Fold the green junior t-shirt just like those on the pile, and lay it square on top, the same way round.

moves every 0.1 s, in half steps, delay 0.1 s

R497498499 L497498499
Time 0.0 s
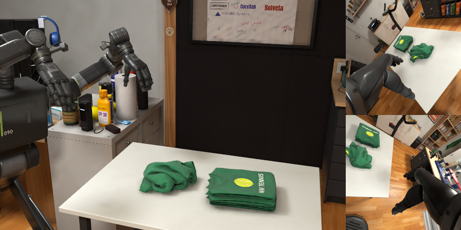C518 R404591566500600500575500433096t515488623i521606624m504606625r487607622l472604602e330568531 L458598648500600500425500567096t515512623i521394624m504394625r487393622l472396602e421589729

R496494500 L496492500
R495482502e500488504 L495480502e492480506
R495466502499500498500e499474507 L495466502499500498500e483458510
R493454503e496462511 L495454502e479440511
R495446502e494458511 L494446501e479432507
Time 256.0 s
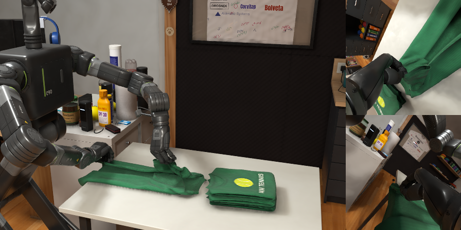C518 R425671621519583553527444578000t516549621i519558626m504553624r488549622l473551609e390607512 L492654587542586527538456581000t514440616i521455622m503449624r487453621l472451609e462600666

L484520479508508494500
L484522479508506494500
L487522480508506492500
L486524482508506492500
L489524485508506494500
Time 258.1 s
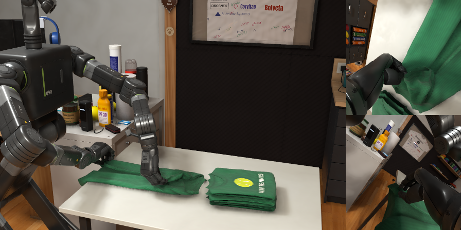C518 R425671620519583553527444578008t515536624i521559625m504559625r488560622l473559609e390607511 L486668576554577534541441569000t513442615i521454621m503447623r488443621l472441609e456604649

R495496489t500495500i500504500m500504500r500504500l500505500 L490502487t506550510i500471506m501491502r500495500l501495500
R491492480 L485502476t507553511i500468507m500493502r500499500l500498500
R490490476i500502500r500502500 L482500473t508556510i500463507m500491502r500497500l500497500
R490486476t500498500i500502500m500502500r500502500l500502500 L483498481498498501500t510558510i499460507r500499500l500499500
R490484478496500502500 L486494493495496504500t512560510i499455507m500490503r500498500l500497500
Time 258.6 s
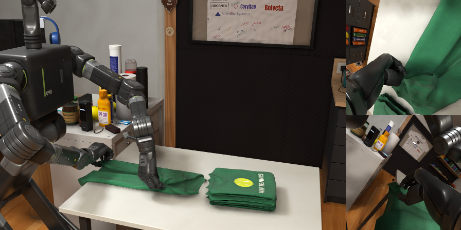C518 R424670616519583553527444578019t515530624i521564625m504564625r488564622l472566609e390603509 L484669572554577534541441569000t513443615i521454619m503446623r487437621l472436609e453604644

R492482482491502504500t500498500i500502500m500502500r500502500l500502500 L491490504492494508500t514559511i498456507m501492503r500500501l500499500
R492478482487504506500i500501500 L492484508490494511500t515561509i497453506m501490502r500498500l500498500e513494520
R490474483487504506500t500498500i500502500m500502500l500502500 L492476508490494511500t517559510i497455506m501493502r500501500l500501500e515488524
R491470484487504506500i500501500r500501500l500501500 L492468508490492511500t518563508i497453505m501490502r500497500l500497500e517486523
R491468484487504506500t500498500i500502500m500502500r500502500l500502500 L492462508490492511500t519560509i497453506m501493502r500501500l500501500
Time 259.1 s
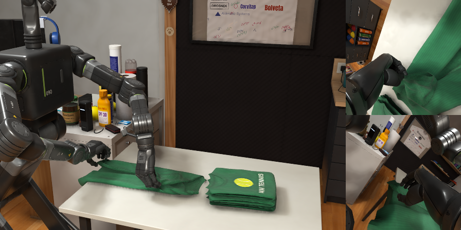C518 R422665610517587546531451581024t515528624i521566625m504566625r488567622l472569609e382599504 L481666571547582531541448575000t513443615i520453620m503443623r487435622l472433609e455603647

R492466486487504506500i500501500l500501500 L493458510490494511500t520564508i497452505m501490502r500497500l500497500
R495466489486504504500t500498500i500501500l500502500 L493452510490494511500t518561510i497451506m500494503r500501500l500501500
R496466491486504504500i500501500l500501500 L494450511490492511500t518564508i496447504m500490502r500496500l500496500
R497464493489504505500m500501500r500501500l500501500 L494448511491494510500t519561509i497451505m500494502r500502500l500502500
R496464495489502505500i500501500 L494448511491494510500t517564508i496445503m500490502r500496500l500497500
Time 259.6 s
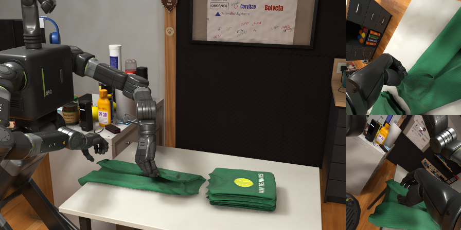C518 R420657606515593535536462585028t515525624i521568625m504568625r487569622l472571609e372602501 L479656573537589526541460582000t513444615i520453620m503442623r487434622l472432609e459600655

R497466497491502504500 L494452511492494508500t518564508m500490503r500497500l500497500
R497478499495502502500 L497468508
Lt519564507
R499498503 L499496503t521563506m501498500
hold
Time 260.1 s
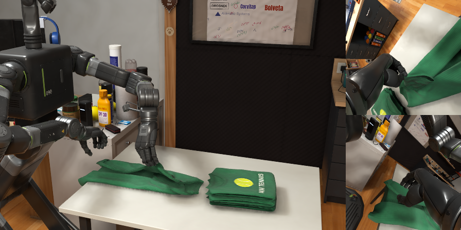C518 R419651604512595529538469587029t515525624i521569625m504569625r487570622l472571609e372599500 L478647574531592522540466585000t510447616i519453620m503432626r487430622l472428609e461598658

Lt513528500i501477500
Lt492482501i504520501
Lt488473501i504527501
L500500504t490479499i502519499
Lt494490499
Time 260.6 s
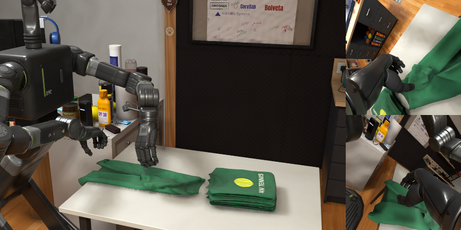C518 R420651604512595529538468587029t515525624i521569625m504569625r487570622l472571609e372599500 L478647574531592522540466585039t519482625i521426626m504431625r487430622l472428609e461598659

Li500503500
hold
Li500501500
hold
L498506501i500499500m500499500
L497522497i500499500
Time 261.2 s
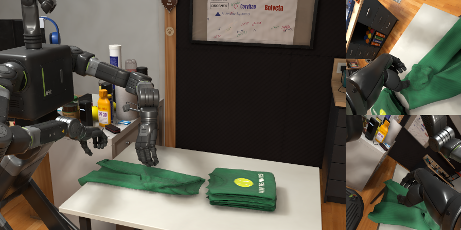C518 R420651604512595529538468587029t515525624i521569625m504569625r487570622l472571609e372599500 L478647575531592522540466585031t515476625i521431626m504431625r487430622l472428609e461598659

L496536495t500501500i500499500r500499500l500499500
L497542493
L497546493i500499500m500498500r500498500l500498500
L497548493t500501500
L495550493t500502500i500498500r500498500l500498500
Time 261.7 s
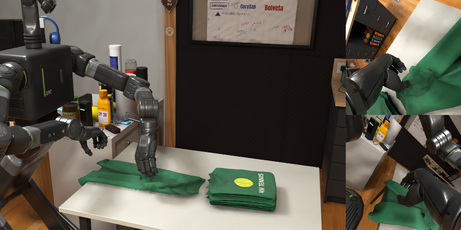C518 R420651604512595529538468587029t515525624i521569625m504569625r487570622l472571609e372599500 L478658572531592523540466585033t515477625i521429626m503429625r487428622l472427609e459603657

L497548493t500501500
L498544495t500501500m501499500
L498540495t500501500e488512488
L497530497m500499500e492506491
L497514499
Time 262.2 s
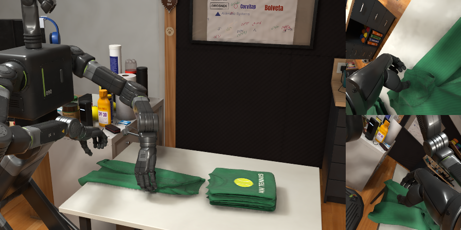C518 R420651604512595529538468587029t515525624i521569625m504569625r487570622l472571609e372599500 L477671570531592523540466585037t515479625i521428626m504427626r487427622l472425609e455608653

hold
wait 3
L500496500
hold
L498496501
hold
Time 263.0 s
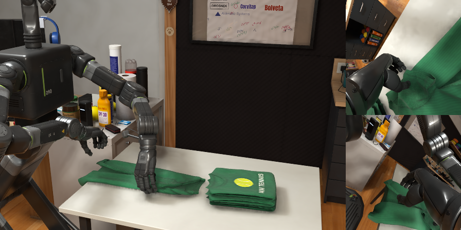C518 R420651604512595529538468587029t515525624i521569625m504569625r487570622l472571609e372599500 L477671570531592522540466585037t515479625i521428626m504427626r487427622l472425609e455608652

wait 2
L498498501t500497500i500502500m500501500r500505500l500505500
L497500499t501492498i500504499m500502499r500506500l500506500
Lt500495500i500504500m500505500r500504500l500503500
L497500499t500494499i500503500m500502500r500503500l501503500
L497500499t499501500i500501500m500501500r500502500
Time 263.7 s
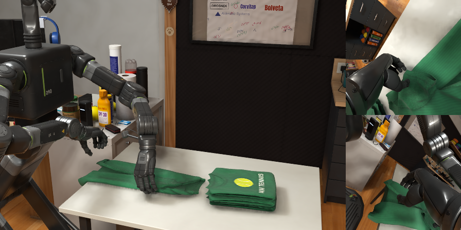C518 R420651604512595529538468587029t515525624i521569625m504569625r487570622l472571609e372599500 L477671569531592522540466585027t515473624i521431625m504430625r487432622l472430610e455608652

L497500499t500497500i500505500m500505500r500505500l500505500
L497500499t500498501m500505500
L497502499i500505500m500505500r500505500l500505500
L497502499t500497500i500505500m500505500
L497500499t500495500i500505500m500505500r500505500l500505500
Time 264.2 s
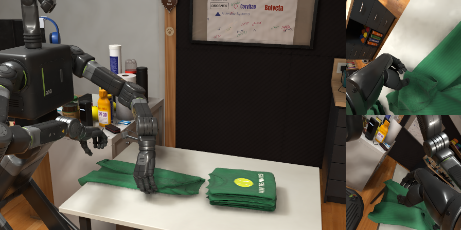C518 R420651604512595529538468587029t515525624i521569625m504569625r487570622l472571609e372599500 L476672569531592522540466585019t515470625i521438625m504436625r487439622l472437610e454608651

L497500499i500505500m500505500
L497500499t500495500i500505500m500505500r500505500l500505500e503492497
L497500497t500495500i500505500m500505500r500506500l500506500e505488496
Lt500495500i500506500m500505500r500506500l500506500e505488496
L496500502t500495500i500506500m500505500r500506500l500506500
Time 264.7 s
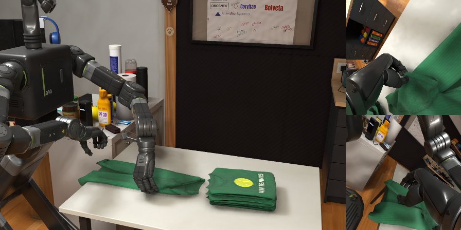C518 R420651604512595529538468587029t515525624i521569625m504569625r487570622l472571609e372599500 L476673567531592522540466585004t515463625i521445626m504444625r487446622l472445610e455607650

Lt500494500i500507499m500505500r500506499l501506500
L499498503t500493499i500506498m500506499
Lt500492499m500506500
Lt501487496i499507498m500502499
Lt503474490i498513495m501505497
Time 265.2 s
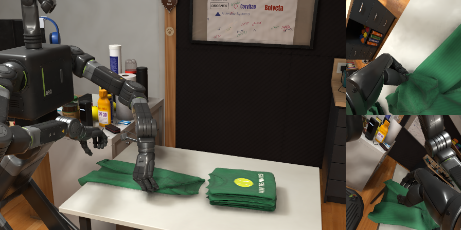C518 R420651604512595529538468587029t515525624i521569625m504569625r487570622l472571609e372599500 L476673567531592522540466585000t514463626i522450626m504451626r487453621l473451610e455607650

Lt504463483i497520491m501508495
Lt505463483i497521490m501509495
Lt505464483
hold
hold
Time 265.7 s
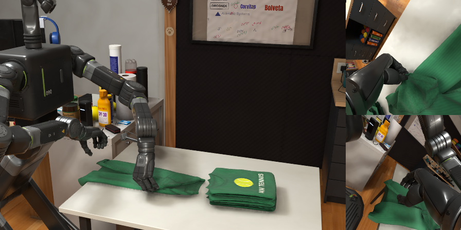C518 R420651604512595529538468587029t515525624i521569625m504569625r487570622l472571609e372599500 L476673567531592522540466585000t514459625i522448626m503452625r487453621l473452610e455607650

L504484509498500501500
L510468517496500502500
L513458525496500502500
L514456527497500503500
L512458523497502503500
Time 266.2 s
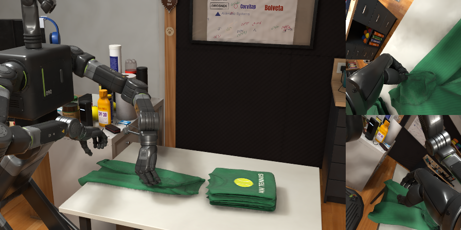C518 R420651604512595529538468587029t515525624i521569625m504569625r487570622l472571609e372599500 L478667571530593520540468586000t514459625i522448626m504452625r487453621l473452610e457605654

L511462519
L507476512498500501500
hold
hold
L497498503
hold
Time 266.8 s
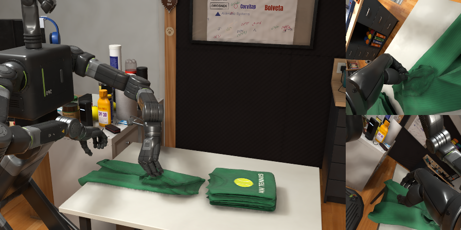C518 R420651604512595529538468587029t515525624i521569625m504569625r487570622l472571609e372599500 L480661574529594519541470586000t514459625i522448626m504452625r487453621l473452610e460603658

R499498503
hold
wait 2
L505486511498500501500
L511474521496500502500
L517468528496500502500
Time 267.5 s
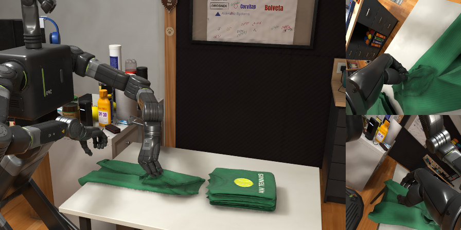C518 R420651604512595529538468587029t515525624i521569625m504569625r487570622l472571609e372599500 L480660574529594519541470586000t514459625i522448626m504452625r487453621l473452610e460602659

L517470528496502502500
L517470530496502502500
L516470532496500502500
L517472534496500502500e511484535
L518474536495500504500
